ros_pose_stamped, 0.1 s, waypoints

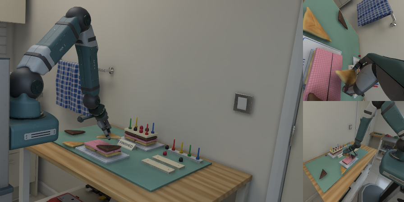R 549 97 94, 33 -33 -89, 72 69 1, 34, tips 15 13 125, 15 81 126, 6 43 71. Base. Camera -469 -996 572, 76 63 -19, 65 -75 10
pose: {position: {x: 0.5486, y: 0.0974, z: 0.0939}, orientation: {x: 0.382, y: 0.893, z: -0.090, w: 0.221}}
gripper: {position: 0.0339}
thumb: {thumb_x: 0.0151, thumb_y: 0.0130, thumb_z: 0.1247}
index: {index_x: 0.0150, index_y: 0.0806, index_z: 0.1257}
middle: {middle_x: 0.0063, middle_y: 0.0433, middle_z: 0.0711}
base: {forward: 0.0000, left: 0.0000, turn_left: 0.000}

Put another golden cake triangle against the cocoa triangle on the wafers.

pose: {position: {x: 0.5390, y: 0.0804, z: 0.0935}, orientation: {x: 0.390, y: 0.890, z: -0.095, w: 0.218}}
gripper: {position: 0.0324}
thumb: {thumb_x: 0.0151, thumb_y: 0.0137, thumb_z: 0.1246}
index: {index_x: 0.0151, index_y: 0.0794, index_z: 0.1257}
middle: {middle_x: 0.0063, middle_y: 0.0433, middle_z: 0.0719}
